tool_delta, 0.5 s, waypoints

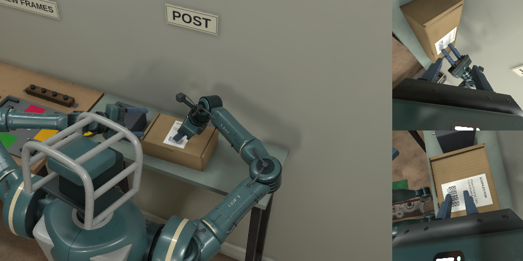R -60 1174 1162, -49 84 24, 39 -4 92, 28. L -178 1089 1130, 85 36 38, 18 -88 44, 69. Base. Camera 1266, 0 71 71, 100 0 0

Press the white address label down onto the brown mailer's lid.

R476479400500500500541 L500500500 B500500500
